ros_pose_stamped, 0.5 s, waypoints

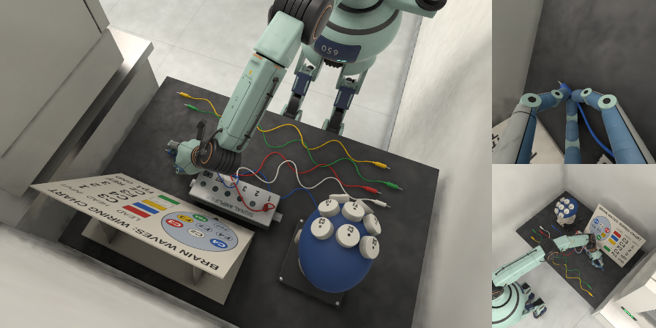R 601 -309 14, -13 -66 -74, 15 72 -67, 6, tips 0 -17 146, 8 0 144, -8 0 144. Base. Camera 897 37 839, -39 -17 -91, -39 92 -1
pose: {position: {x: 0.6007, y: -0.3091, z: 0.0136}, orientation: {x: -0.095, y: -0.928, z: 0.359, w: 0.031}}
gripper: {position: 0.0059}
thumb: {thumb_x: 0.0000, thumb_y: -0.0175, thumb_z: 0.1464}
index: {index_x: 0.0076, index_y: 0.0001, index_z: 0.1438}
middle: {middle_x: -0.0077, middle_y: 0.0002, middle_z: 0.1437}
base: {forward: 0.0000, left: 0.0000, turn_left: 0.000}

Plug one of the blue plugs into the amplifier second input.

pose: {position: {x: 0.6052, y: -0.3082, z: 0.0633}, orientation: {x: -0.107, y: -0.944, z: 0.310, w: 0.024}}
gripper: {position: 0.0037}
thumb: {thumb_x: 0.0000, thumb_y: -0.0176, thumb_z: 0.1464}
index: {index_x: -0.0055, index_y: -0.0009, index_z: 0.1368}
middle: {middle_x: 0.0062, middle_y: -0.0008, middle_z: 0.1366}
base: {forward: -0.0001, left: -0.0001, turn_left: 0.000}
